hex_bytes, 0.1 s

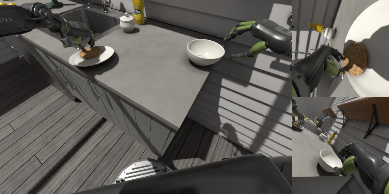R 295 224 379, -31 77 56, -38 -64 67, 46, tips 15 17 124, 21 77 125, 4 78 125, -12 78 122, -27 80 109. L -295 318 555, -23 90 37, -73 9 -68, 28, tips 14 -25 124, 24 -69 126, 7 -68 125, -10 -40 66, -21 -39 60. Camera 344, 0 80 60, 100 0 0

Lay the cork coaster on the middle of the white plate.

80080080080080080085680080080080080080080080080080080080080080080081B8027F1800800800DD27FE81180A800800800800800800800800800800800800
